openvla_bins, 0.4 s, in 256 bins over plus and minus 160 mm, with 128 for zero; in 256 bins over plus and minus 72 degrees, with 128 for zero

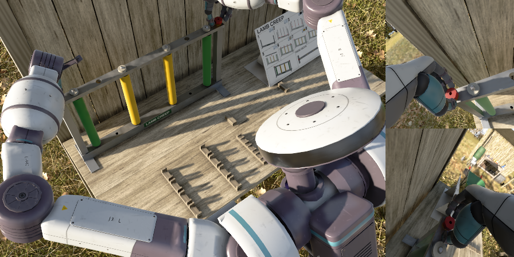R 107 -459 1503, 4 60 80, 80 -50 33, 44, tips 21 25 153, 34 90 154, 9 88 154. L -483 -116 1264, 3 61 79, 73 53 -43, 24, tips 21 -35 153, 34 -81 154, 9 -78 154. Base. Camera 1326, -4 -60 -80

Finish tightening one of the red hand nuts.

128 128 128 125 86 73 87 129 129 128 128 126 129 128 128 128 128 128 128 128 128 128 19 128 128 128 128 128 128 128 128 128 128 128 128
